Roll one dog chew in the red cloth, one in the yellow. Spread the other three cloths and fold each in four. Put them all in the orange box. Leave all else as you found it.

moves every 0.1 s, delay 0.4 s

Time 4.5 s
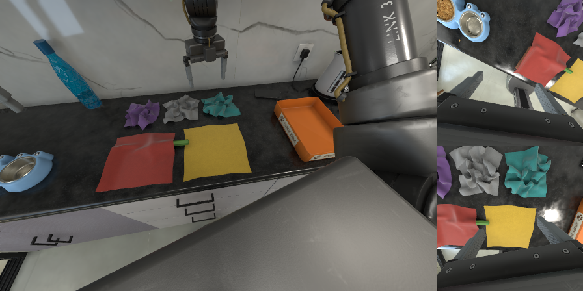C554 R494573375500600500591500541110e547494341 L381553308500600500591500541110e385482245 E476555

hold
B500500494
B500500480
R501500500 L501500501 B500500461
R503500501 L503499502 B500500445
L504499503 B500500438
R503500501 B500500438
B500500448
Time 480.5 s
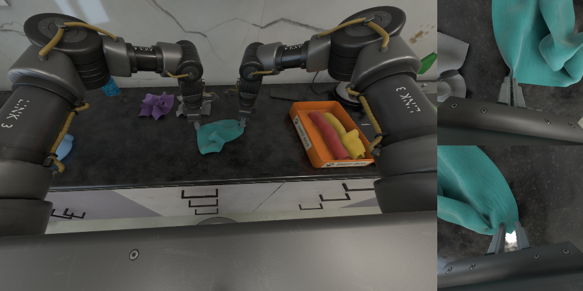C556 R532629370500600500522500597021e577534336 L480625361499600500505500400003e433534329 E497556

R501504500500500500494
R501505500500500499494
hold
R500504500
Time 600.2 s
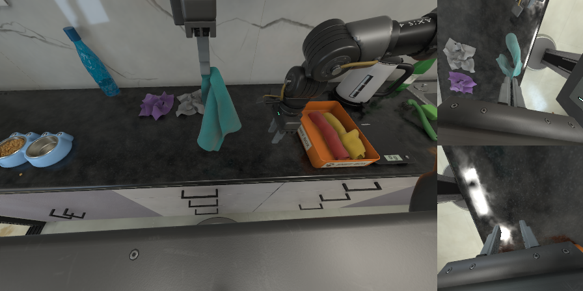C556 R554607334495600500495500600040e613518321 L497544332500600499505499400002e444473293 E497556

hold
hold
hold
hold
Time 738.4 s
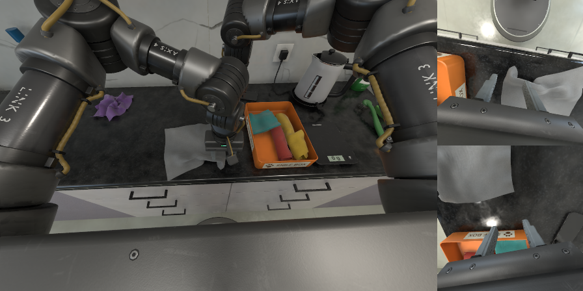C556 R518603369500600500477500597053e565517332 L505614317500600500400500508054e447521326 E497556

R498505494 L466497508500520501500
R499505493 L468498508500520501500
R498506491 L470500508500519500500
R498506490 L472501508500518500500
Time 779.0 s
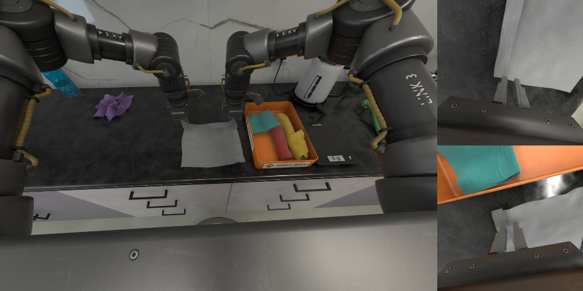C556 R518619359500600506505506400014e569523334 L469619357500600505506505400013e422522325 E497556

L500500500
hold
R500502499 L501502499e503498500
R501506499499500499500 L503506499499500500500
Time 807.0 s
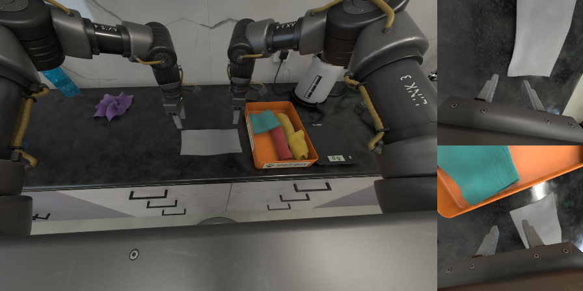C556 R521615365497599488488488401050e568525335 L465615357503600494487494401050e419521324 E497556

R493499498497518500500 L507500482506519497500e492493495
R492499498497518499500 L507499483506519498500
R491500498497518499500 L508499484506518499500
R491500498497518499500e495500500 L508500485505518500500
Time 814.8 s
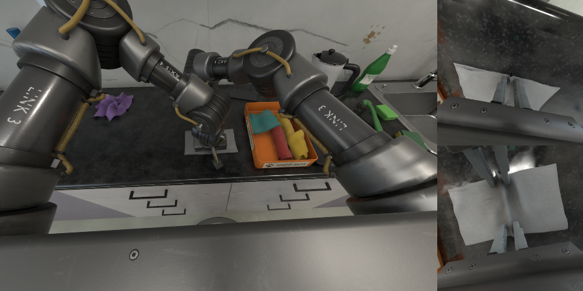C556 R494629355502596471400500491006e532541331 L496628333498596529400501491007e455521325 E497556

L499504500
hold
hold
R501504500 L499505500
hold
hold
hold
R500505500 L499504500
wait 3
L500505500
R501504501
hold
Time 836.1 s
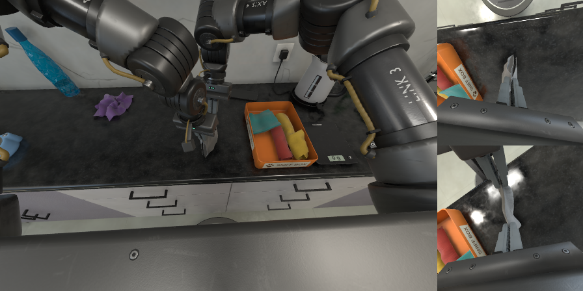C556 R498599349492594467404502528004e550517330 L491599327509597523404502529005e433499316 E497556

hold
hold
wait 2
R500499499500501500500 L500500499500501500500
R502498495500506500500 L499499497499505500500
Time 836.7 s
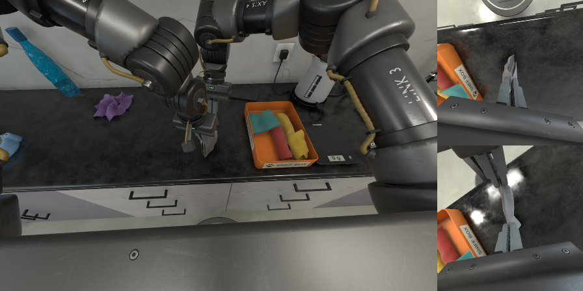C556 R498599349492594467404502528004e550517330 L491599327509597523404502529005e433499316 E497556

R504497490499511499500 L498497494497510499500e488498498
R506496485498514499500 L496495492496515499500
R507495483497516499500 L495494491496518498500
R507494482497518498500e531502503 L495494490496519498500
R507494481496519498500e531499501 L495495489496520497500
R507495478496520498500e531501501 L495495488496521497500
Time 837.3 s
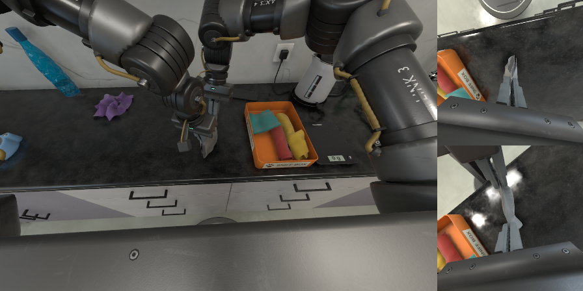C556 R499598345489594467408503539004e557518332 L490598325512598519409503540005e429498315 E497556

R508495478495520498500 L495495488496521497500
R507495477495520498500 L495495488496520497500
R507496477495519497500 L496496487497520496500
R506497477495518497500 L496497487497519496500
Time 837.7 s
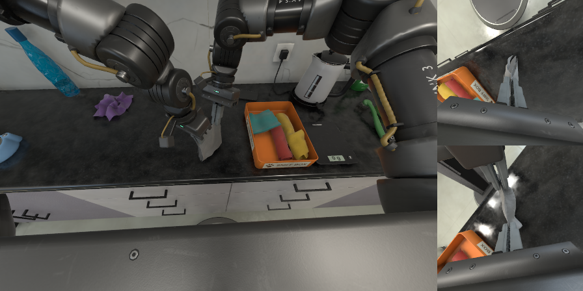C556 R502596338483593466421508561004e569518333 L488596321519598509423509563005e420500315 E497556

R505498477495516497500 L497498486496517496500
R504498476495515497500 L498499486496516497500
R503500475495514496500 L499500485496515497500
R503501474495513496500 L499500484496515497500e493504499
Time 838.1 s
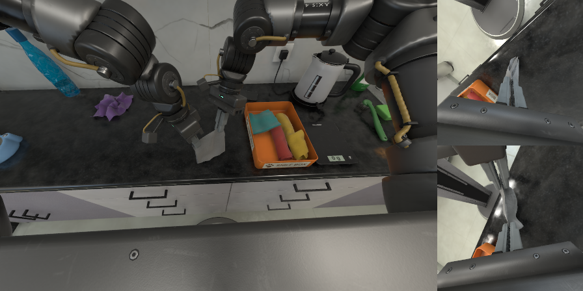C556 R505594329478591466439514578004e580522333 L487594316525597499443515581005e412502314 E497556

R503501474495513496500 L499500483495515496500e493504499
R503501472495513496500 L499501483495514496500
R503501472495512496500 L499502482495513496500
R503501472495511496500 L499502482495513496500
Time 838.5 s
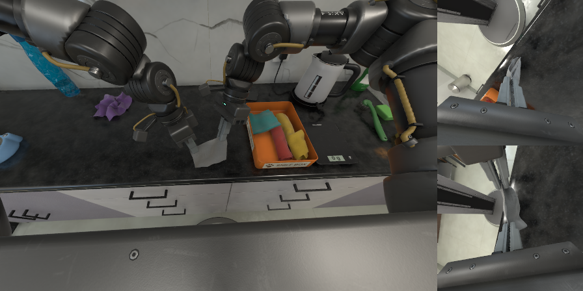C556 R506594320475590465456522587004e585526333 L486594310528595488462522590005e408504314 E497556

R502501473495510497500 L500502482495512496500
R502502474496509497500 L500502482495510496500
R502503475496508497500e501502500 L501503482496509496500
R501506477496507497500e499504501 L500505483496508497500
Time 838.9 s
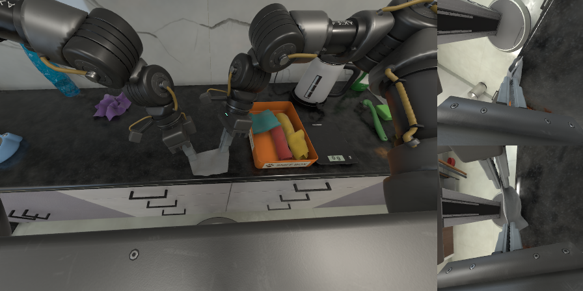C556 R507594309474589463472529591004e588529334 L486595303530593477481530594005e406507314 E497556

R501508478496506497500 L501508483496507497500
R501511480496504498500 L501511484496506498500
R501513481496503499500 L501513484496505498500
R501514482495502499500 L501513484495503499500
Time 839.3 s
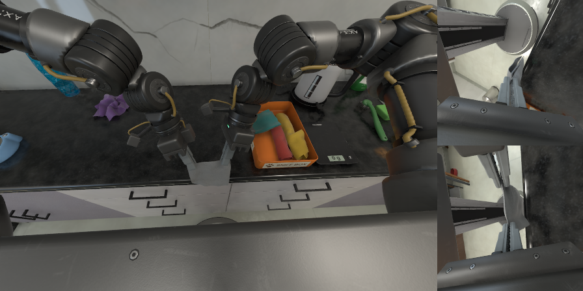C556 R508596299473588462484535592003e589531334 L486596296531590468494536593005e405511316 E497556

R501513483494501499500 L501513485495501499500
R501512486494499500500 L500513487495501499500
R500513490495499500500 L500514489496501499500
R500515495 L500515494497500500500e505511505
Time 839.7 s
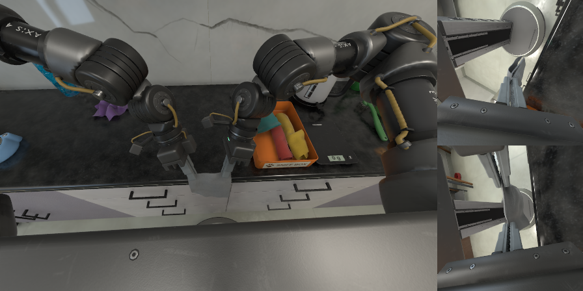C556 R508601291473587458489540591003e587536335 L486600290530587461502541591005e405516318 E497556

R500517499 L501516498e506509505
R501518501 L500518501e505512505
R500518501 L500519501
R500517501 L499517501
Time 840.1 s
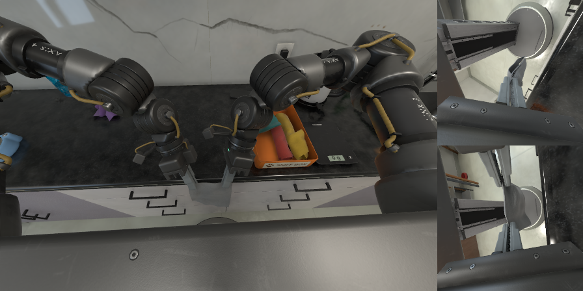C556 R509606287474584452488546588003e587543336 L486606286531584455503546589005e406522321 E497556

R500515501 L500514501
R500508501 L500508501
hold
hold
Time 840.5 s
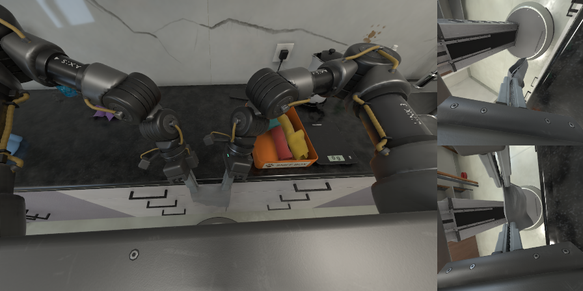C556 R509613287474584452488547588003e586548336 L486613286531584455502547588005e408528323 E497556

hold
hold
hold
R500502505501500500500 L500502505501500500500
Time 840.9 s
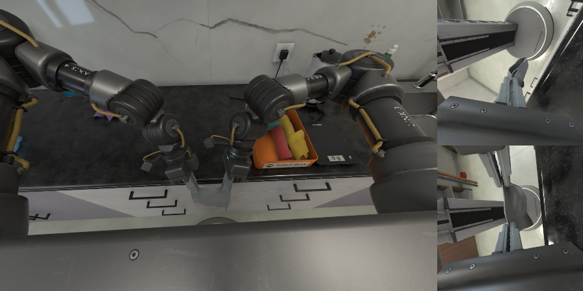C556 R509615288474584452488546588003e586550336 L486615286531584455502546589005e408529323 E497556

R500505511502500500500 L499505511502500500500
R499508516503501500500 L499507516503500500500
R499509518503501500500 L499508519503500500500
R499509520503501500500 L499508520503500501500
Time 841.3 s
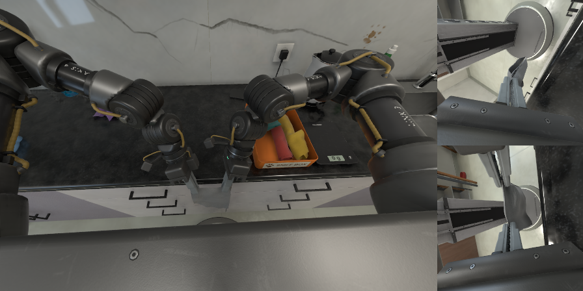C556 R509615288474584453488546588003e586550336 L486615287531584456502546589005e408529323 E497556

R499508520504501500500 L499508521504500501500
R499507521504501500500 L499507521504499500500
R499506521504501500500 L499506521504499500500
R499505521504500500500 L498505521504499500500
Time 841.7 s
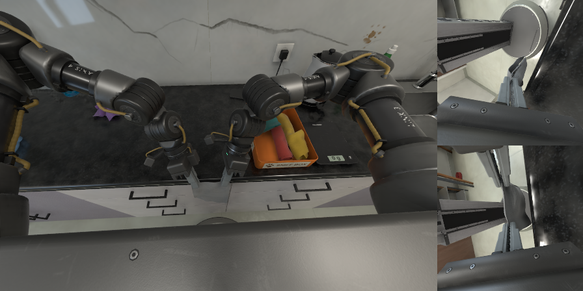C556 R508619295474586456489543590003e587551336 L486618294530586459502543590005e408530323 E497556

R499503522504500500500 L499504521504500501500
R499502522504501500500e500492500 L499503522504500500500e502495500
R499502522504501500500 L499502522504500500500
R499502522505501500500 L499501522504499500500
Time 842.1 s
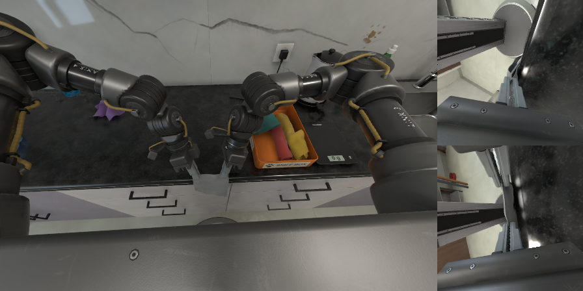C556 R508621303473588461489538592003e587551336 L485621302531588464501538593005e408531324 E497556

R499502523505501500500 L499502522505499501500
R499501523505501500500 L499502523505499501500
R499502522504501500500 L499502523505499500500
R499501522504501500500 L499501522504499500500
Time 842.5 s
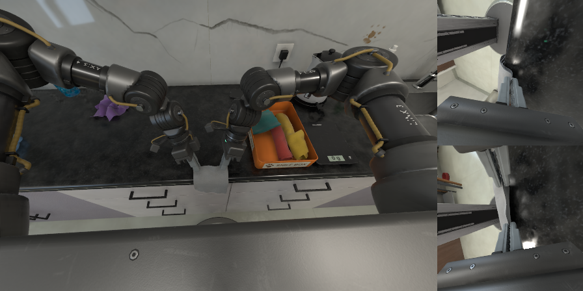C556 R507622312473590465490533594003e587548336 L485622311530590468501533594005e409530324 E497556

R498502521504501500500 L499501522504499500500
R498501521505501500500 L499501521504500500500
R499502521505501500500 L499501521505500500500
R499501522505501500500 L499501522505499500500
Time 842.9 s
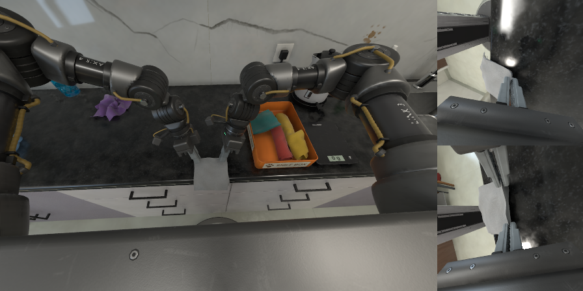C556 R507623321473592471491528596003e586547336 L484623319530592474499527596005e409529324 E497556

R499501522504501500500 L499501522505499501500
R499500521504501500500 L499501521504499501500
R499501520504501500500 L499501519504500500500
R499501517504501500500 L499501517504500500500
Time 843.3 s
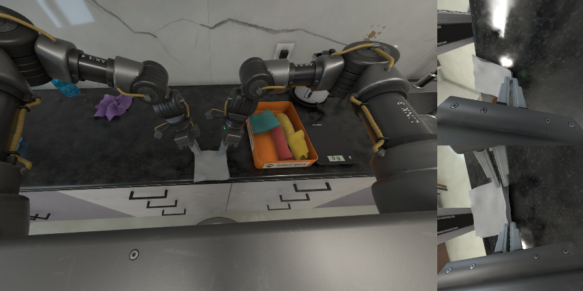C556 R506623329472593477492522597003e585546336 L484623328530593480499522598005e410529324 E497556

R499502515504501500500 L499502514e505498501
R499503512 L500503511503499500500
R500504509502500500500 L500505509
R500505506502500500500 L500505507
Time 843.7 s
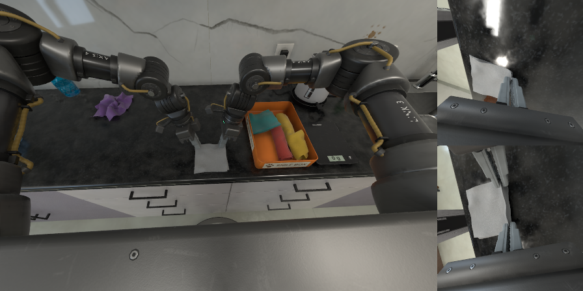C556 R506624337472594482493517598003e584545336 L484624336530594485498517599005e411529324 E497556

R500505505 L499505505501500500500
R500504503 L500503503
hold
hold
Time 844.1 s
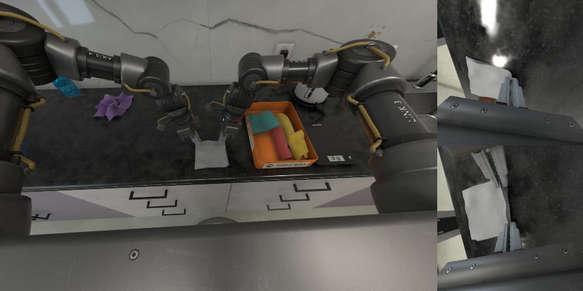C556 R506625341472595484493514599003e583546337 L483625339530595487497514599005e413529325 E497556

hold
hold
R500501500500500500510 L500500500500500500504
R500500500500500500514 L500500501500500500512
R500500501
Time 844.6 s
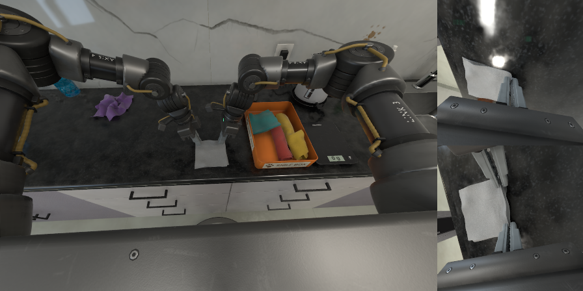C556 R506626342472595485493513599004e583546337 L484626340530595488497513599005e413530325 E497556

R499500501500500500515 L499499501500500501512
R499499501 L499499501
R499499502500500501503 L499499502500500500503
R500499505 L500499504
R500499507500500500503 L500499507
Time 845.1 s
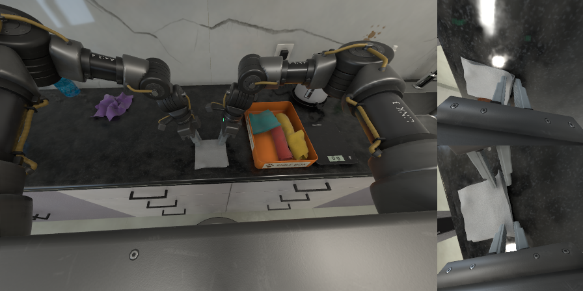C556 R506626342472595485493514599024e583546337 L483626340530595488497514599024e413529325 E497556

R500499510501500500500e497494500 L500499511501500500500
R500499512502500500500 L499499512502500500505
R500498511502501500500 L499498511503500500500
R500497508502501500506 L499497508503499500504
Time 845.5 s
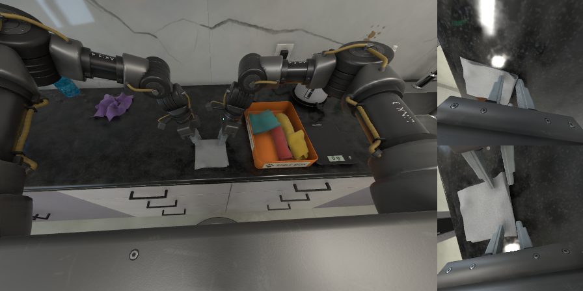C556 R506626343471595485493514599030e583546337 L483626342530595488497514599027e413529325 E497556

R500495504503501500500 L500496504503499501500
R500493501503500500505 L500493500503499501505
R500489498504500500500 L500489498503500500500
R501487497504501500503 L499486498504500500503
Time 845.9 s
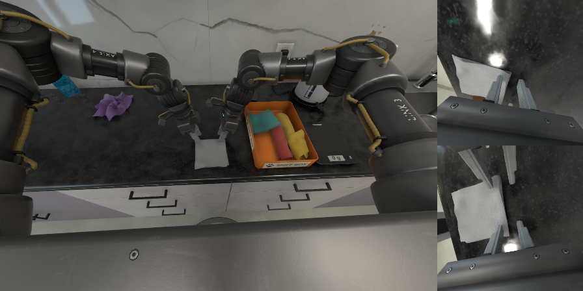C556 R506625347471595487493511599036e582544337 L483625346530595491497510599036e414529325 E497556

R500486498504501500500 L500486498504500500500
R500489498 L500488498503499500500
R500493499502500500500 L500493499
hold
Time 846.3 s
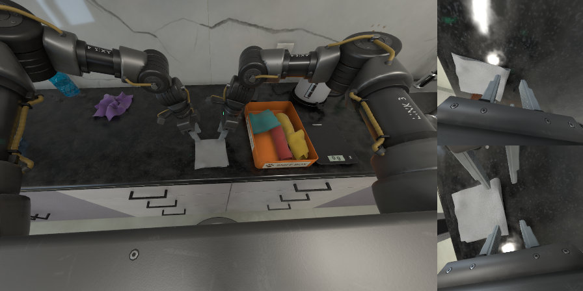C556 R506621347471595492494506600044e583541336 L483621346529595495496506600044e413526324 E497556

hold
hold
R501503495 L501504494501500500500
R502507490501500500500 L503507490502500500500
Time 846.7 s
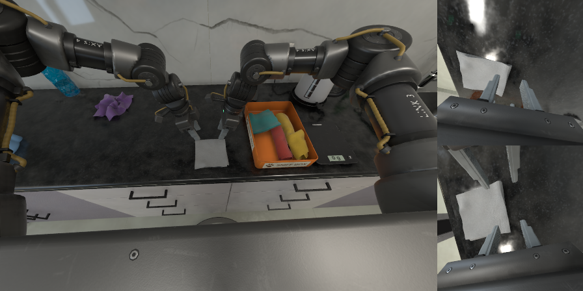C556 R506618347471596495494503600044e584539336 L483618346529596498495503600044e412523323 E497556

R503509488502500501500 L503510487503500500500
R503510489503500501500 L503510489
R502510493 L501510493
R501510496 L501510497
R500509499 L500510499
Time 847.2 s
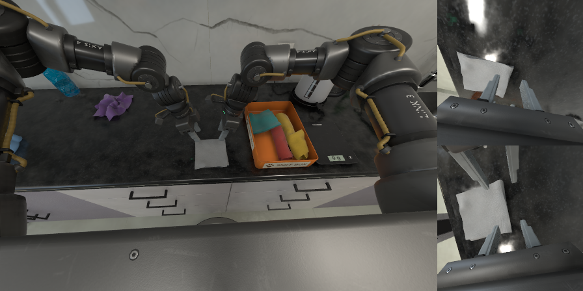C556 R506620345471596496494502600044e585541336 L483620343529596500495502600044e412525323 E497556

R500509499 L500509499e504503502
R500508499 L500507499
R500506499 L500505500
R500504500 L500504500
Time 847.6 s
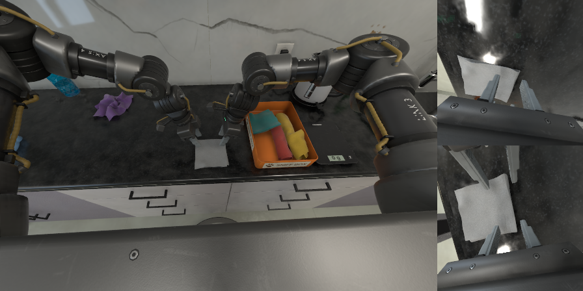C556 R507624342470595498495500600044e586544336 L484624341529596501495501600044e412527324 E497556

hold
hold
hold
hold
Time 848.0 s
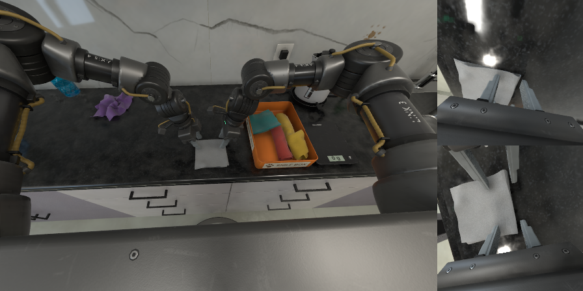C556 R507627342470595498494500600044e586546336 L484627341529596501495501600044e412528324 E497556

R499500500 L500501499
R499502500 L500502500
R499503500 L501503500
R499503499 L501503500
R499503499 L501503500
R499503500500500500495 L501503500501500500495
